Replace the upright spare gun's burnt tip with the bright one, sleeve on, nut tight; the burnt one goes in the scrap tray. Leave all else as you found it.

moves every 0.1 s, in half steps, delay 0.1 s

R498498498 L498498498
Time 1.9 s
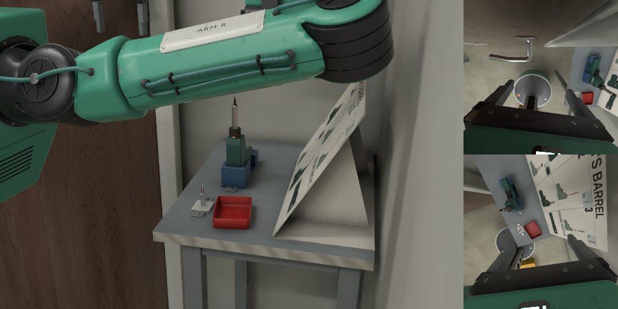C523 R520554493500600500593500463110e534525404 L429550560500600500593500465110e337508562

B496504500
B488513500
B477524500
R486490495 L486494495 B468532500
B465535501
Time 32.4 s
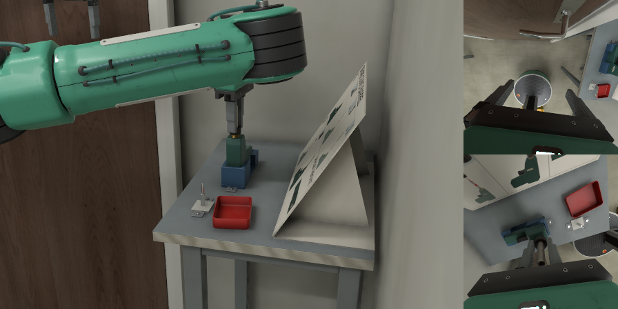C523 R499599522500600500462500408026e512533429 L403550549500600500594500465110e311508551

R498496500500500500510
hold
hold
R496498498
R496490498
R498474498
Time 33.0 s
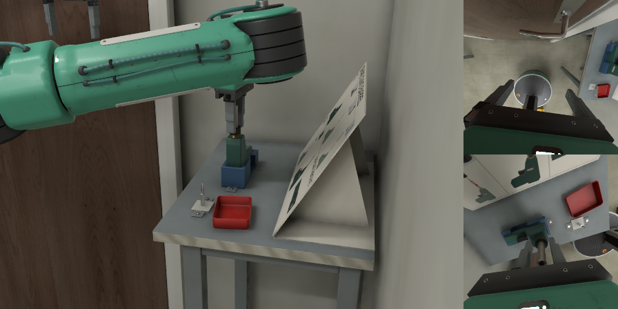C523 R499599522500600500462500408036e512533430 L403550549500600500594500465110e311508551

R498470500
R498482500
hold
hold
R498498498500500500464
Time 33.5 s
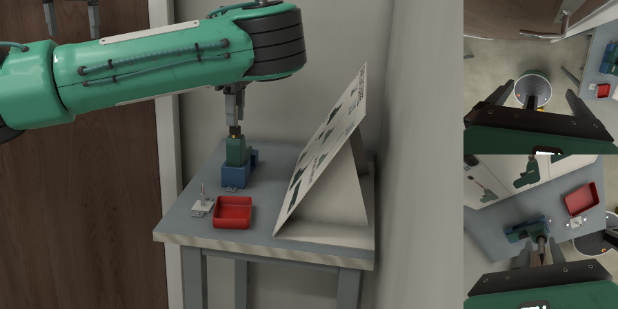C523 R499595522500600500462500408036e512532429 L403550549500600500594500465110e311508551

hold
hold
hold
hold
R496496498
R496496496
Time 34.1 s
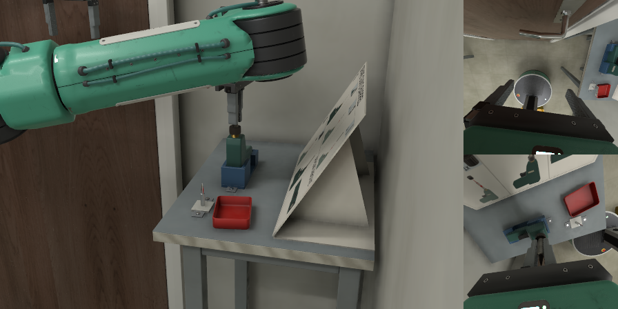C523 R499595522500600500462499408012e512532429 L403550549500600500594500465110e311508551

R498492496502492500500
R498490496502484500500
R496486498500478500500
R496484498500474498500
R496488500500482498500e498494504
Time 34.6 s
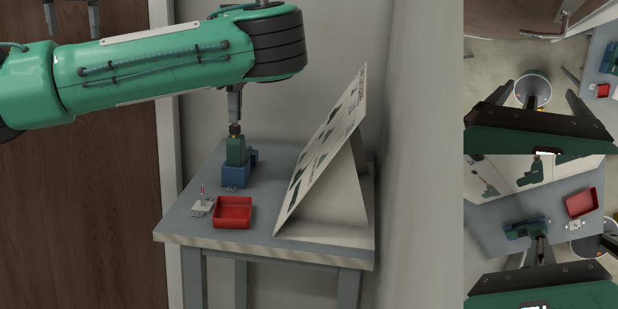C523 R499594521500600500472500404012e512532428 L403550549500600500594500465110e311508551

R498494498500494500500e498494504
Re498496506
hold
hold
R496480500
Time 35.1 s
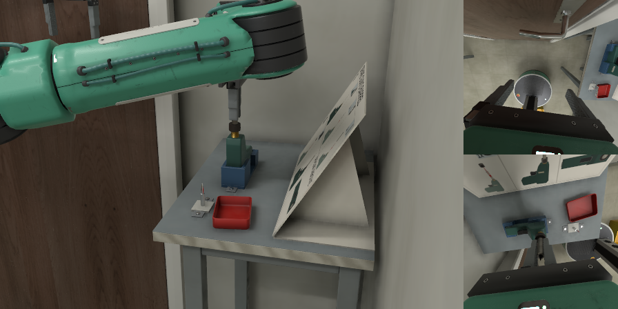C523 R499592521500600500479500402012e512531428 L403550549500600500594500465110e311508551

R496460500
R498444498
R498438496
R498434498
R498434500
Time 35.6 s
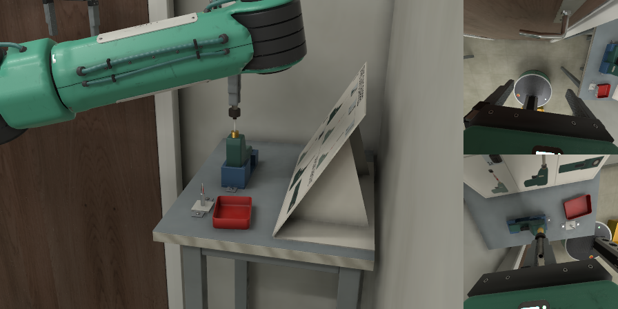C523 R499582521500600500479500402012e511529428 L403550549500600500594500465110e311508551

R498438500e493476509
R498442498e493476509
R506460502e495484510
R517482509
R535514515
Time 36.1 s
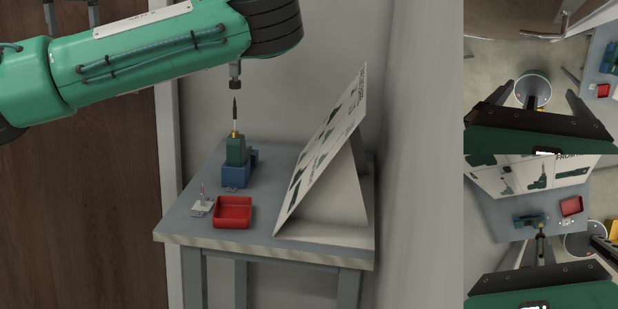C523 R500567522500600500479500402012e510523429 L403550549500600500594500465110e311508551

R548542520
R552568522
R548584520
R539594517
R533598513e502532522
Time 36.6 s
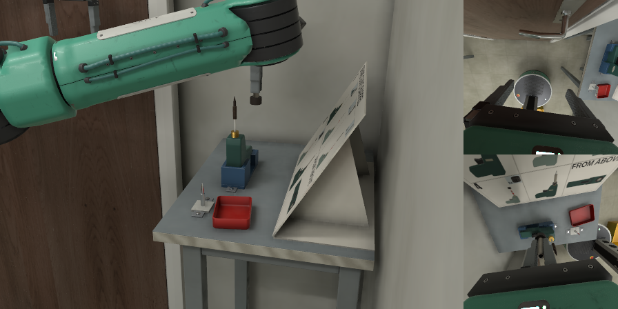C523 R512581527500600500479500402012e510528433 L403550549500600500594500465110e311508551

R525600510e500528524
R519600509
R512602505
R506596502
R502576500
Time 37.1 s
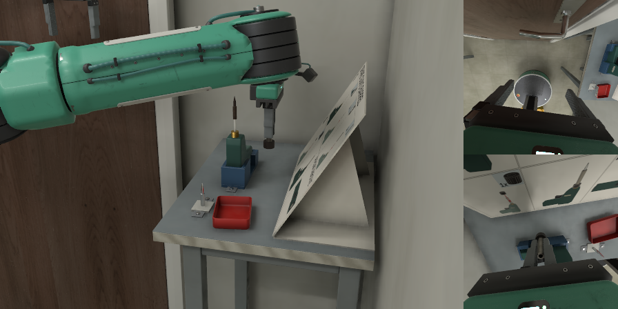C523 R519609530500600500479500402012e511537438 L403550549500600500594500465110e311508551

R500552500
R498528500
R496508498
hold
R498496498
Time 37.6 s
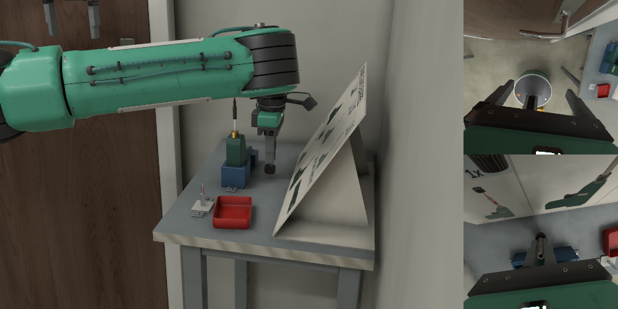C523 R520623530500600500479500402012e511542440 L403550549500600500594500465110e311508551

hold
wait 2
R498500498
R498504498
R498508498
R498508500
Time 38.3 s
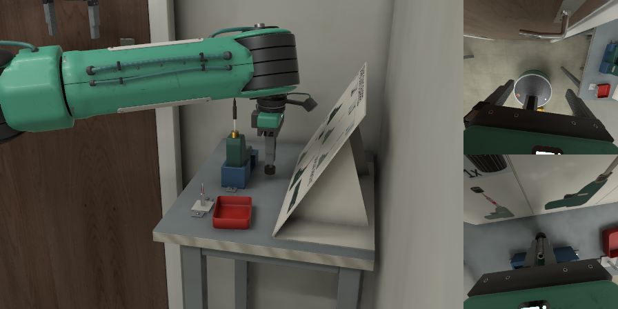C523 R520624530500600500479500402012e511543440 L403550549500600500594500465110e311508551

R498506500
R496506498
R496506498
R498506498
R498506498
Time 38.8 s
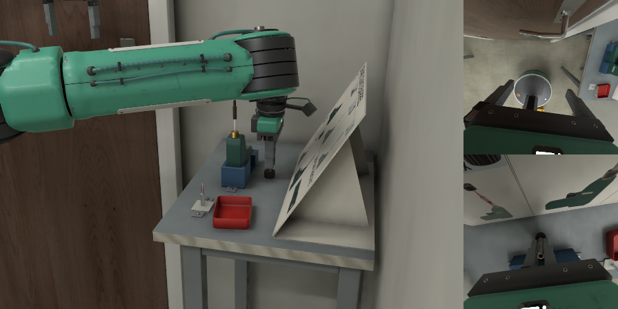C523 R520626530500600500479500402012e511544441 L403550549500600500594500465110e311508551

R498506498
R498506498e497496510
R498506498e497496510
Re498504506
hold
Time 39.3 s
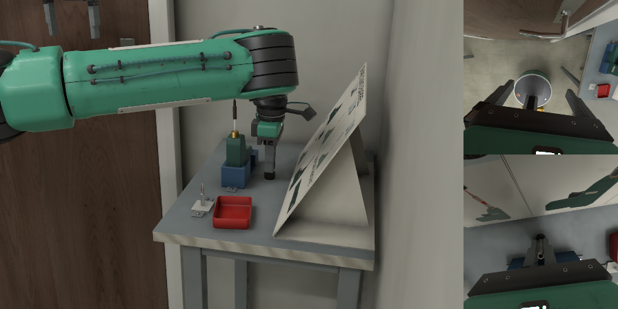C523 R520629530500600500479500402012e510544441 L403550549500600500594500465110e311508551

hold
hold
hold
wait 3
R498498500500500500522
hold
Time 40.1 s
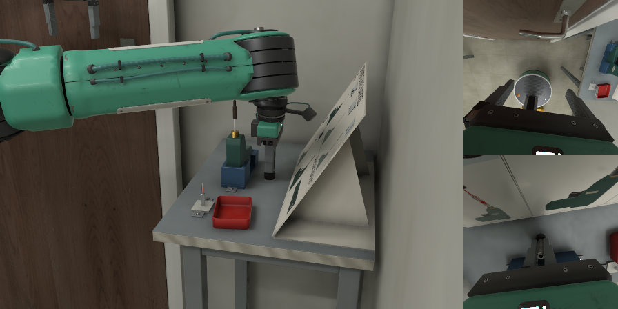C523 R520629530500600500479500402012e511544441 L403550549500600500594500465110e311508551

hold
R498496498
R498488498
R498470498
R498450498
